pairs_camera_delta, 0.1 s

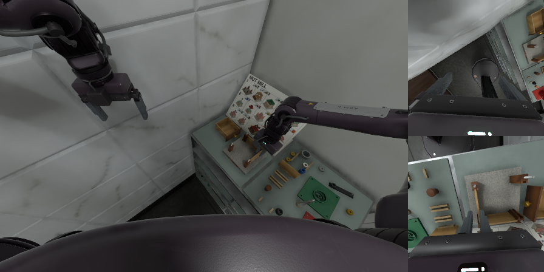R 277 79 697, -1 57 82, -56 -68 47, 14. L -236 -60 416, 0 58 82, 100 -4 3, 110. Base. Camera 745, 0 -58 -82

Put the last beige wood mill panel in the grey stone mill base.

R: position x=+32 y=+4 z=-12 rotation rx=-0.6 ry=+9.5 rz=+13.5 grip=+10 | L: position x=+0 y=+0 z=+0 rotation rx=+0.1 ry=+0.0 rz=+0.0 | base forward=+0 left=+0 turn_left=+0.0
